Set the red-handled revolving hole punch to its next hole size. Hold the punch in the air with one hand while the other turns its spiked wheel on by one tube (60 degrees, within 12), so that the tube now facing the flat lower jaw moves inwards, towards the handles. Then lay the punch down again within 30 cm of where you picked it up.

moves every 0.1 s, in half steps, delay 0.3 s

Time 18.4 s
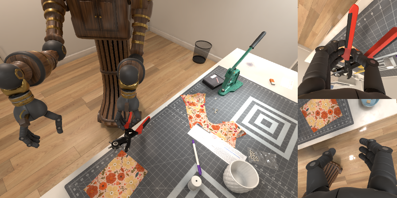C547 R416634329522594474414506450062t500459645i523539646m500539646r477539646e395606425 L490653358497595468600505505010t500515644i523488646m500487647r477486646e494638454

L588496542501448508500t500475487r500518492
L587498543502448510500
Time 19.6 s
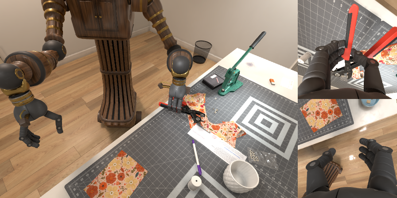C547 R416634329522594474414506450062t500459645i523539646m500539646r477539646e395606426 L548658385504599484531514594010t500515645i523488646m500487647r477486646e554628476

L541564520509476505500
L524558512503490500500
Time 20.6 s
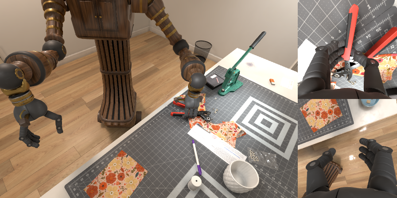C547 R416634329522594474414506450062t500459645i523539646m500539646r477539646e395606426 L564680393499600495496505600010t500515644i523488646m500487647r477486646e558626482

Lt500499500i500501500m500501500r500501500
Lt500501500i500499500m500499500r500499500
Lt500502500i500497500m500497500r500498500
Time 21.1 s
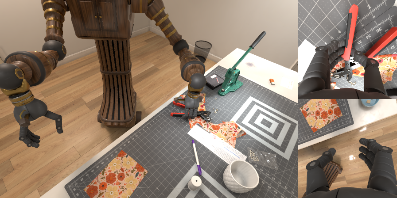C547 R416634329522594474414506450062t500459645i523539646m500539646r477539646e395606426 L564680393499600495496505600013t500516645i523487647m500486647r477485646e557627482

L500498500t500508500m500491500r500490500
Lt500506500i500494500m500494500r500495501
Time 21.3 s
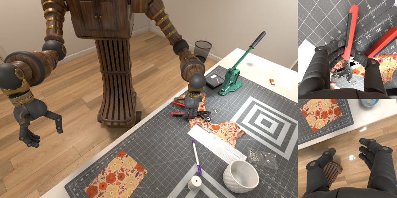C547 R416634329522594474414506450062t500459645i523539646m500539646r477539646e395606426 L564680393499600495496505600016t500518645i523485647m500484647r477483646e557627482

hold
Lr500501500
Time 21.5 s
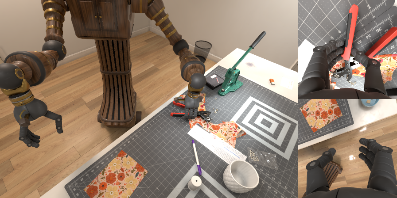C547 R416634329522594474414506450062t500459645i523539646m500539646r477539646e395606426 L564680393499600495496505600026t500522645i523480647m500478647r477478646e557626482

L500494500t500503500i500497500m500498500r500499500
L499484502
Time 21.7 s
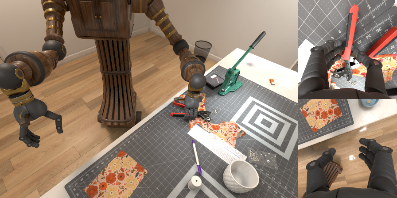C547 R416634329522594474414506450062t500459645i523539646m500539646r477539646e395606426 L564680393499600495496505600031t500525645i523477647m500476647r477476647e557626482

L499464504t500504500i500495500m500496500r500496500
L496442507498500499500
L493422515491500492500t500507500i500493500m500493500r500493500
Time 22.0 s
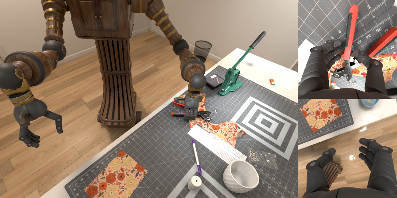C547 R416634329522594474414506450062t500459645i523539646m500539646r477539646e395606426 L564679393499600495496505600033t500526645i523476647m500475647r477476647e558626482

L486412525482500484500t500511500i500489500m500489500r500489500
R499498502 L481414534476500482500
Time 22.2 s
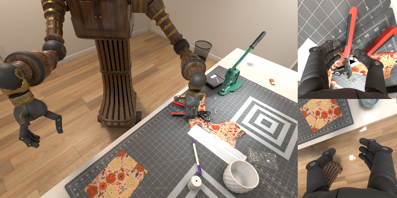C547 R416634329522594474414506450062t500459645i523539646m500539646r477539646e395606426 L564675394500600495496505600037t500528645i523473647m500473647r477474647e561623482

L477428536477500483500
L478448531484500488500
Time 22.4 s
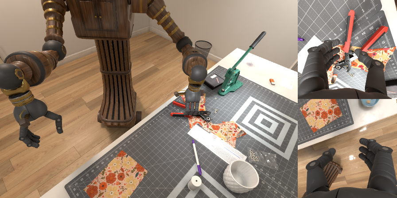C547 R416634329522594474414506450062t500459645i523539646m500539646r477539646e395606425 L563666395504599490496510599044t500531645i523470647m500470647r477470647e568618488

L485468521490500494500
L492484512494500498500
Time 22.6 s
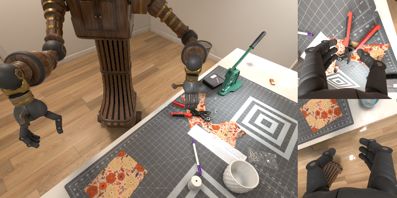C547 R416634329522594474414506450062t500459645i523539646m500539646r477539646e395606425 L561656399512597480497520598056t500537645i523464647m500464647r477464647e576607495

hold
L500498500
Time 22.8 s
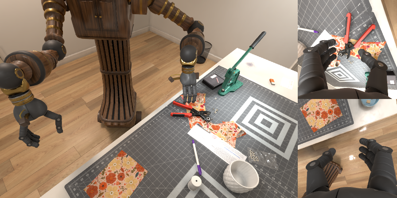C547 R416634329522594474414506450062t500459645i523539646m500539646r477539646e395606425 L559651402516596475498526597059t500539645i523462647m500462647r477463647e581597497

hold
hold
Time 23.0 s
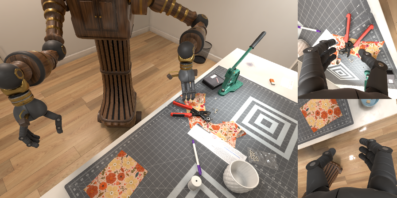C547 R415634329522594474414506450062t500459645i523539646m500539646r477539646e395606425 L558650403516595473498527596059t500539645i523462647m500462647r477462647e583593498

hold
hold
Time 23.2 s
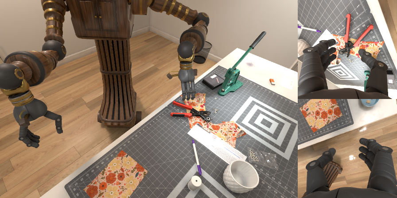C547 R416634329522594474414506450062t500459645i523539646m500539646r477539646e395606425 L558650403516595473498527596059t500539645i523462647m500462647r477462647e583593498

hold
hold
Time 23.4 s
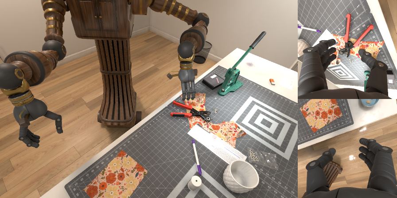C547 R416634329522594474414506450062t500459645i523539646m500539646r477539646e395606425 L558650403516595473498527596059t500539645i523462647m500462647r477462647e583593497

hold
hold
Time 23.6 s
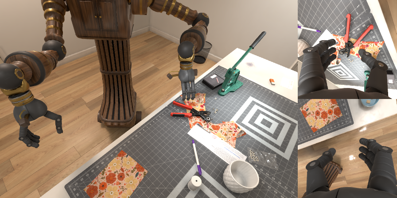C547 R416634329522594474414506450062t500459645i523539646m500539646r477539646e395606425 L558650403516595473498527596059t500539645i523462647m500462647r477462647e583594497

hold
hold
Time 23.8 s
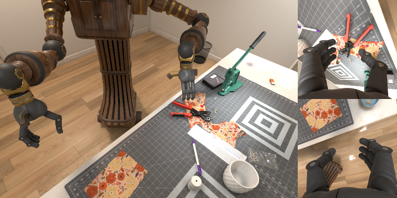C547 R416634329522594474414506450062t500459645i523539646m500539646r477539646e395606425 L558650403516595473498527596059t500539645i523462647m500462647r477462647e583594497

hold
hold
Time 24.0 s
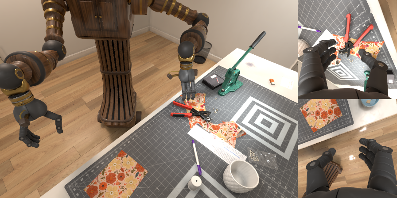C547 R416634329522594474414506450062t500459645i523539646m500539646r477539646e395606425 L558650403516595474498527596059t500539645i523462647m500462647r477462647e583594497

done
